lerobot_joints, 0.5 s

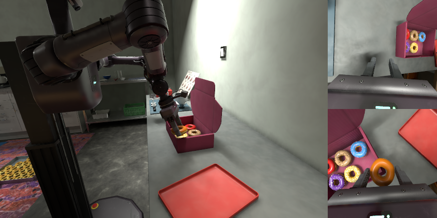R joints 108 25 -119 113 -72 -14 20, 474 -120 121, 34 -15 -93, -41 -91 0, 66. L joints 104 84 -107 112 -60 12 -60, 472 309 168, 28 -40 -87, -7 -92 39, 35. Torso joints 733. Base. Camera 306 -732 431, 16 94 -31, 98 -19 -6
{"right_j1.pos": 107.7, "right_j2.pos": 24.8, "right_j3.pos": -118.5, "right_j4.pos": 113.4, "right_j5.pos": -72.0, "right_j6.pos": -13.9, "right_j7.pos": 20.4, "right_grip.pos": 60, "left_j1.pos": 103.9, "left_j2.pos": 84.2, "left_j3.pos": -107.5, "left_j4.pos": 112.4, "left_j5.pos": -59.6, "left_j6.pos": 12.4, "left_j7.pos": -60.0, "left_grip.pos": 32, "t1.pos": 732.5, "forward.pos": 0.0, "left.pos": 0.0, "turn_left.pos": 0.0}

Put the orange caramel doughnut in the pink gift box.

{"right_j1.pos": 105.9, "right_j2.pos": 11.6, "right_j3.pos": -116.1, "right_j4.pos": 102.5, "right_j5.pos": -73.2, "right_j6.pos": -12.1, "right_j7.pos": 22.5, "right_grip.pos": 59, "left_j1.pos": 104.1, "left_j2.pos": 84.2, "left_j3.pos": -107.4, "left_j4.pos": 112.7, "left_j5.pos": -59.8, "left_j6.pos": 12.2, "left_j7.pos": -59.7, "left_grip.pos": 32, "t1.pos": 732.0, "forward.pos": 0.0, "left.pos": 0.0, "turn_left.pos": 0.0}
